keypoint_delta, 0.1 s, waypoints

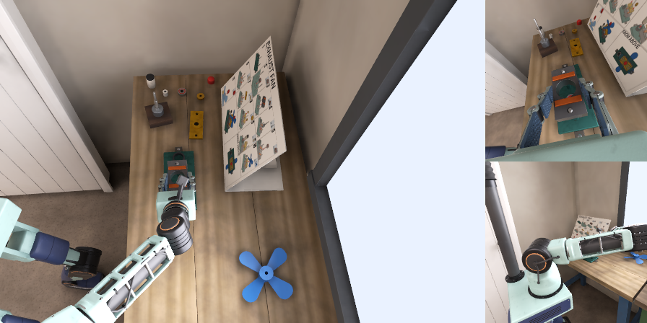R -114 961 449, -9 61 78, 99 1 12, 57. Base. Camera 1058, 7 88 47, 100 -8 0

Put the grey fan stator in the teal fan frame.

R500508499515501502486502498
